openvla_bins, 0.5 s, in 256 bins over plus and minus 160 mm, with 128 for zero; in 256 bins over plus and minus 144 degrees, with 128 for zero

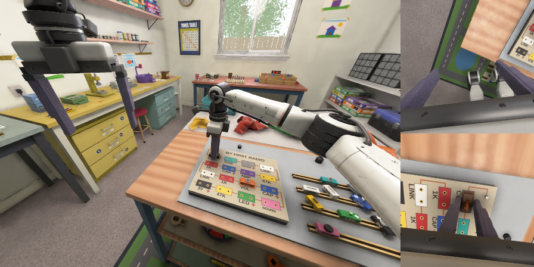R 64 85 580, 0 85 53, 33 -50 80, 29. L -236 -20 322, 0 85 53, 97 -12 19, 128. Base. Camera 431, 0 -85 -53

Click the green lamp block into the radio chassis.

130 116 118 128 128 128 58 128 128 128 128 128 128 255 128 128 128
